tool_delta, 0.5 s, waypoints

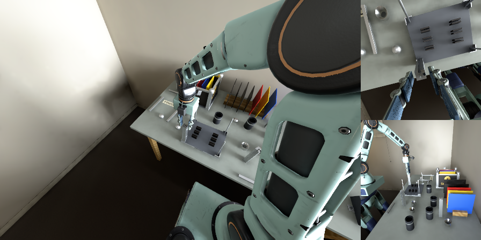R 27 515 373, 1 100 0, 89 -1 -46, 40. Base. Head 28 52. Camera 698, 0 79 61, 100 0 0

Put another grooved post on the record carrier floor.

R515539446500500489512 B500500500
